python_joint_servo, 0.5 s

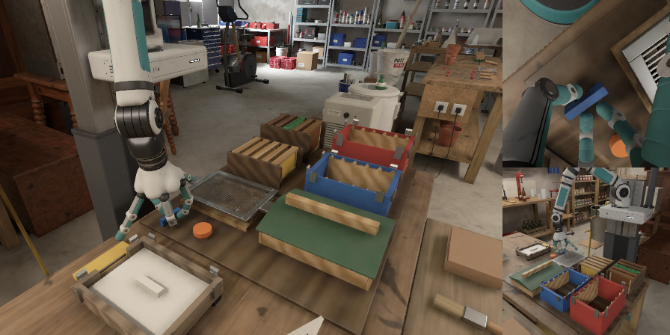R joints 46 50 112 17 26 -56, 382 -292 30, 1 17 -99, 99 -10 0, 27, tips 0 -21 146, 113 -36 129, 13 17 147, -13 18 147, -113 -37 129. Torso joints 806. Base. Camera 814 -729 467, -40 79 -47, 89 45 1
arm.servo_j([0.811, 0.874, 1.946, 0.296, 0.453, -0.982])
arm.gripper.move(0.027)
arm.move_thumb(0.000, -0.021, 0.146)
arm.move_index(0.113, -0.036, 0.129)
arm.move_middle(0.013, 0.017, 0.147)
arm.move_ring(-0.013, 0.018, 0.147)
arm.move_little(-0.113, -0.037, 0.129)
torso.move(0.806)
base.move(0.000, 0.000, 0.000)

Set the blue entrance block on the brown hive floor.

arm.servo_j([0.809, 0.873, 1.946, 0.289, 0.452, -0.973])
arm.gripper.move(0.010)
arm.move_thumb(0.000, -0.013, 0.147)
arm.move_middle(0.006, 0.008, 0.146)
arm.move_ring(-0.008, 0.010, 0.146)
arm.move_little(-0.112, -0.037, 0.129)
